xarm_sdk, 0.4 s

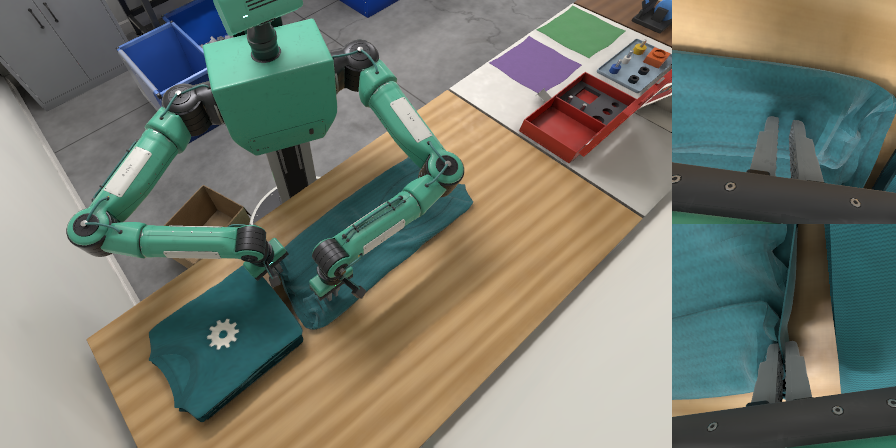R 482 -143 849, -6 13 -99, 38 -91 -14, 4. L 600 -13 841, 4 -8 -100, 38 -92 9, 12. Base. Camera 1010 -50 1900, -51 9 -86, 29 95 -7
right.set_servo_cartesian([482.5, -143.5, 849.3, -171.7, 0.2, 22.7])
right.set_gripper_position(34)
left.set_servo_cartesian([599.6, -12.6, 841.1, 174.8, -0.1, 22.2])
left.set_gripper_position(91)
base.move(0.0, 0.0, 0.0)

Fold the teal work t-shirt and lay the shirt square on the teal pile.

right.set_servo_cartesian([482.5, -143.6, 849.2, -171.7, 0.2, 22.7])
right.set_gripper_position(29)
left.set_servo_cartesian([599.6, -13.2, 834.0, 174.8, -0.1, 22.2])
base.move(0.0, -0.1, 0.0)
